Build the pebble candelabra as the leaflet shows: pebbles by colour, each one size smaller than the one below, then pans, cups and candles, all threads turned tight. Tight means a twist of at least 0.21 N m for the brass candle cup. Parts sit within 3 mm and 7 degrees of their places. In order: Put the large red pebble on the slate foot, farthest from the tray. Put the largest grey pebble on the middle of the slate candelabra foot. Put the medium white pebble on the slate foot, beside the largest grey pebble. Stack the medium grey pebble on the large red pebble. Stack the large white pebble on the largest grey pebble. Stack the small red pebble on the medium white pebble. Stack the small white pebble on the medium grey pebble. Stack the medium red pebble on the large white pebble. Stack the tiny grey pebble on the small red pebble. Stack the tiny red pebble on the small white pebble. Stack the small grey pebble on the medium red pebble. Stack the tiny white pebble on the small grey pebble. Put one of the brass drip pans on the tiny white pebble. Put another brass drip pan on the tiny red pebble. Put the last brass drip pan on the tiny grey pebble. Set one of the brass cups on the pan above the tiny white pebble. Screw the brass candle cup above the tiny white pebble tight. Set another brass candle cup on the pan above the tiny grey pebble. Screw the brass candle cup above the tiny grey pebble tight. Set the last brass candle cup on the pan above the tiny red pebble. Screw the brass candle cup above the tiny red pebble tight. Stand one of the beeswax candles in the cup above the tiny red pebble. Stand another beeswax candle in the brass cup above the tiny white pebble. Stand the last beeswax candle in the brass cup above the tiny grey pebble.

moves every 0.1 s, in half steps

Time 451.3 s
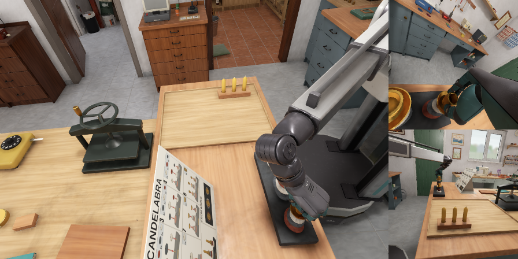C546 R557648309500600500581500441021t515526622i523562623m506563622r491531577l482532569e551596339

Rt505538482i497480493r500499496l502499496
R500498500t505537483m499485493r500499496l501499496
Rt504536484r500499496l501499496
R500498500500508500500t504534485i497482494m499487494r500499496l501500496
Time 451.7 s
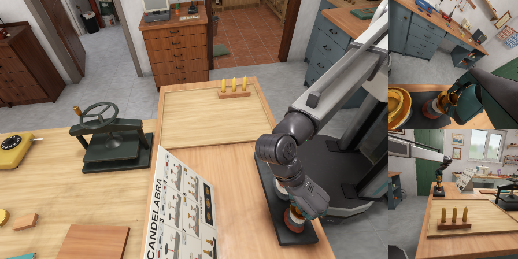C546 R557648309500600500580500441020t515527622i524561623m505562621r492530572l483530562e551596339

R500498500500524500500t503531487i497484495m500489495r500499496l501500496
R498498500498550500500t503528489i498486496m500490496r500499496
R498498502498580500500t503526490i498487496m500491497r500499496l500500497
R498498502500602500500t503524491m500492497r500500496
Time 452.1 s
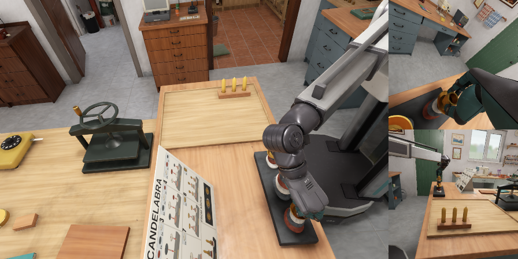C546 R557648309500600501548501412020t514527622i524562623m506563622r492528568l484530558e557596347

R498498502500610500500t503522492i498488497m500492497r500500496
R498498504498610502500t503521493i498489497m500492497
R500498504498608502500r500500497
R500498504498608502500t504519494m500492497
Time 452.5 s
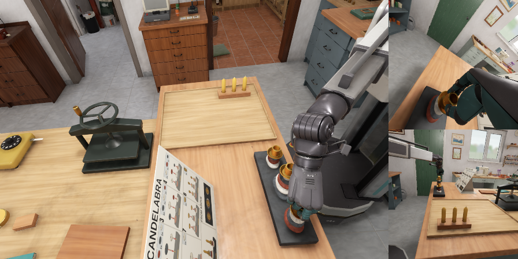C546 R557648309501600501470501405020t513527622i523562623m506563622r492528565l483531557e576595354

R500498506500608502500t505518494i499490497m500492497
R500498506500608502500
R502500504500608502500t505517495i498489497
R502500504500610502500t505518494i497488497m500490496
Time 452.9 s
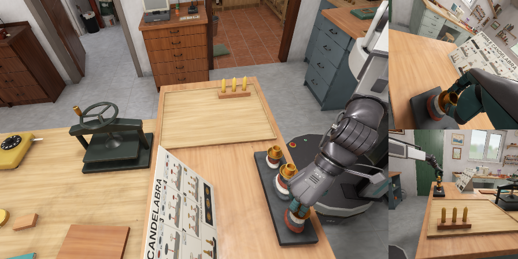C546 R556648309501600500411501454020t514528621i524563623m506565623r492528565l483531557e593595347

R502498504500610502500
R502500504502610502500t504519494i497485496m499488496
R502500504502608500500
R502500502502610500500t503519493
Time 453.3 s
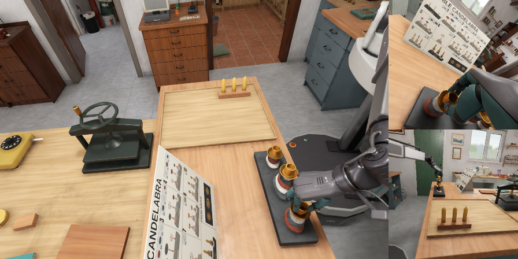C546 R556648310500600499405500531020t516529622i524564623m505564623r492528565l483531557e597595329

R502500502502610500500t502519493i498484496
R502500502502608498500
R502500502502608498500t501518494i498485496m501491496
R502498500502592498500i497488497
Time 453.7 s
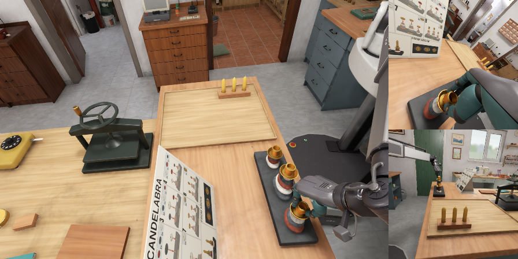C546 R556648310499600500455500589020t516528622i525563623m506563623r492528565l483531557e588596310

R502498500502566498500t501518494m500492497
R500498500500538498500t501517494
Ri498488497
R502498500500504498500i498487496
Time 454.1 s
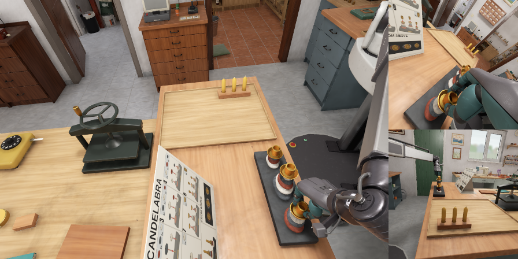C546 R556648310500600500477500597020t515528622i524563623m506564623r492528565l483531557e580596305

hold
hold
R502498502500498500500t501508498i499493499m500495498r500500499
R502498502500496500500t500499500i500500501m500499500r500500499l499500500
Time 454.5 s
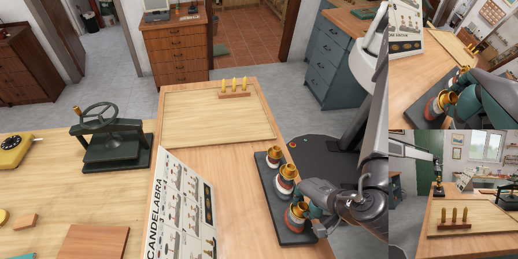C546 R557648310500600500476500597021t515528622i525564623m506564623r492528565l483531557e580596305

R502498500500492500500m500501500r499500500l500500499
R500500500500486500500t499499500i499500500r499500500l501500500
R500500502500468500500i499500500m500501500r501500500l501500500
R500500502500450500500t500499500i499500500r501500500
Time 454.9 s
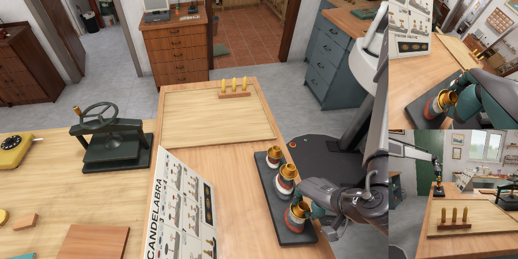C546 R557648309500600501460500592025t515526622i524567623m506566623r492528565l483531556e583596306

R500500502498426500500t500495500i500506500m500505500l500500501
R498500502498408500500t500493500i500510499m500510499r499501506l500499505
R498498504500400500500t500495500i500509498l499501507
R498498504500398502500t500498500i499503499m500504500l500500508
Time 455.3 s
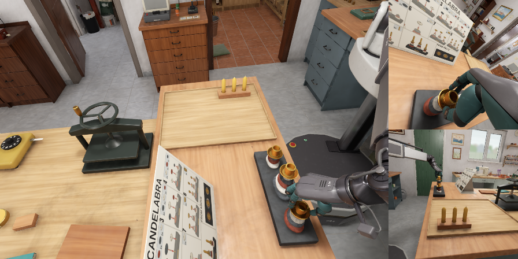C546 R557648309501600501412501548040t515521622i524576623m506575622r492529571l482531562e594596318

R500498502498396502500i500499499r500501503l500502508
R500498502498398502500i500498500m500499500r500501503l500501505
R498498504498398500500r500501503l500502504
R498498504498398500500r500501503l500501502
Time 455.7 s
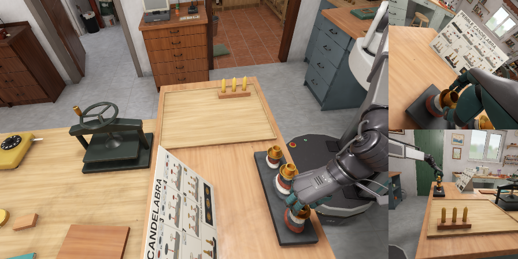C546 R557648309501600501403501475039t515520622i524574623m506574623r492531575l482532567e597595338

R498498504498398502500r500501503l500501502
R496498504496398502500l500501502
R496498504496400500500l500500503
R496498502498398500500l500500501
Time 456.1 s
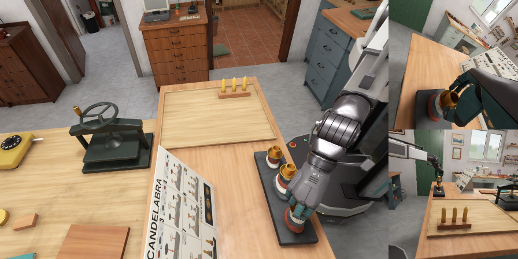C546 R557648309500600501438501421039t515520622i524574623m506574623r492531578l482533570e588596352

R496498502498398498500l500500501
R496498502498398498500
R498498502498398498500
R498498502498398498500
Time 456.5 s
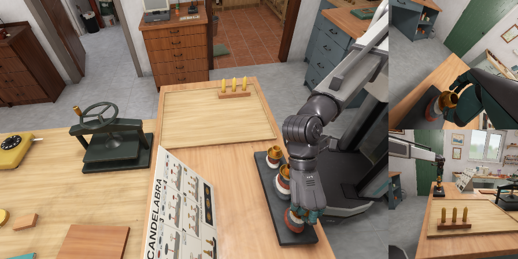C546 R557648309499600501517501401039t515520622i524574623m506574623r492532578l482532570e570596353

R498498502498398498500
R498498500500400498500
R498498500500414498500
R498498502500436496500
